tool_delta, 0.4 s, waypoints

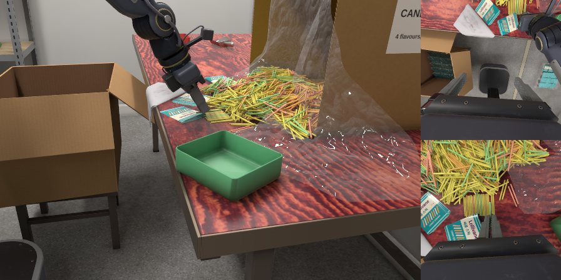R -9 285 814, 46 87 19, 38 0 -92, 3. L -252 15 906, 0 100 0, 24 0 -97, 110. Camera 327, 1 41 91, 100 -3 0

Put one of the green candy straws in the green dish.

R506525478500500500497 L500500500500500500500
